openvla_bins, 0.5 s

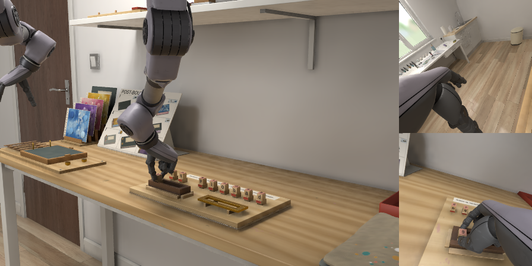R -123 128 1275, -17 89 41, 86 -7 50, 4, tips 15 34 124, 22 62 126, 5 44 68, -12 41 60, -27 38 55. L -620 -97 1427, -2 95 33, 96 -7 26, 96, tips 15 12 123, 26 -105 124, 5 -106 125, -16 -106 122, -40 -102 103. Camera 406, 0 -99 -17

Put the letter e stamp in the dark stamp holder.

128 128 128 128 128 128 37 128 120 128 129 134 128 128 128 129 128 128 129 128 128 129 128 128 128 128 128 128 255 128 128 128 128 128 128 128 128 128 128 128 128 128 128 128
